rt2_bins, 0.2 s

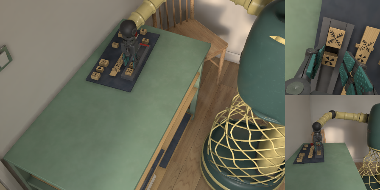R 759 57 67, -1 0 -100, 100 -5 -1, 46. Camera 231 1181 1272, 25 -59 -77, -94 -35 -3

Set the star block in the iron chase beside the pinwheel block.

0 143 140 138 128 128 90 150
